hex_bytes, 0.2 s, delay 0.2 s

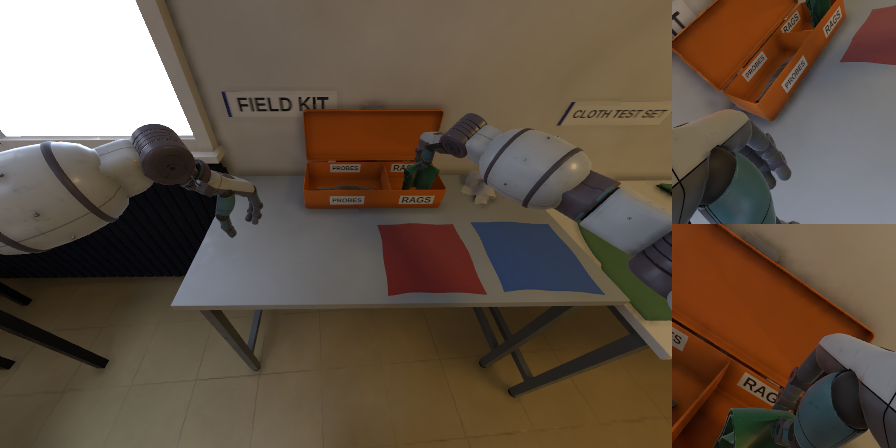R 306 463 762, 0 97 25, 0 -25 97, 0, tips 22 51 152, 31 69 155, 6 67 152. L -249 455 455, -7 99 -12, -50 -14 -85, 49, tips 22 -23 153, 30 -92 155, 6 -93 155. Base. Head 0 45. Camera 1448, 0 71 71, 100 0 0

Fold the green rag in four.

7FC7F783A827800800FFF80080080080080080080080080080080080080080080095D800800800800800800800800800800800800800800
